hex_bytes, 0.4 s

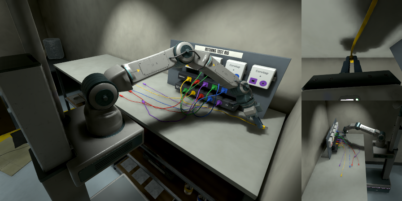R 573 504 625, 55 76 -35, 54 0 84, 11. Base. Camera 551, 1 51 86, 100 -2 0

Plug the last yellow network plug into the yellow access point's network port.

90A33B57E80A8127B4FFF800800800
